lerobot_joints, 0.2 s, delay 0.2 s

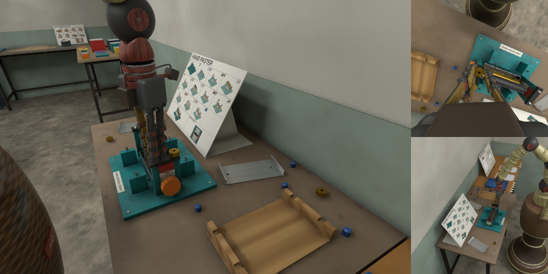R joints -12 3 41 112 1 25 162, 429 92 143, -1 1 -100, -49 87 1, 23. Torso joints 272. Base. Camera 388 -384 433, 30 82 -49, 93 -36 -3
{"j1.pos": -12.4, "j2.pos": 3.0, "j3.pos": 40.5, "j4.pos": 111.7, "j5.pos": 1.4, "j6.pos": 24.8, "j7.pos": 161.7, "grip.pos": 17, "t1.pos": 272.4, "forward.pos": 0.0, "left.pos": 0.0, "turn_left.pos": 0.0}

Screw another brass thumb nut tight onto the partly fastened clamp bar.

{"j1.pos": -12.5, "j2.pos": 3.0, "j3.pos": 40.5, "j4.pos": 111.8, "j5.pos": 1.0, "j6.pos": 24.7, "j7.pos": 164.2, "grip.pos": 29, "t1.pos": 272.4, "forward.pos": 0.0, "left.pos": 0.0, "turn_left.pos": 0.0}
